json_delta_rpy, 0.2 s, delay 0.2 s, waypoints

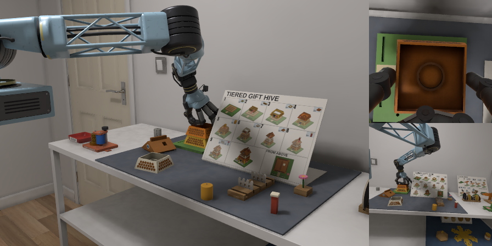R 918 -11 104, 40 -4 -92, -5 -100 3, 96, tips 0 -60 177, 30 111 167, 0 60 179, -30 -25 119. Camera -246 -942 443, 73 65 -22, 66 -75 -2

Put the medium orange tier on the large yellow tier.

{"arm": {"position": {"x": 0.0, "y": 0.1, "z": -9.1}, "grip": 0.54, "thumb": {"thumb_x": 0.0, "thumb_y": 4.7, "thumb_z": 0.3}, "index": {"index_x": 0.0, "index_y": 0.9, "index_z": -0.2}, "middle": {"middle_x": 0.0, "middle_y": -7.5, "middle_z": 0.2}, "ring": {"ring_x": 0.0, "ring_y": -0.1, "ring_z": 0.7}}}
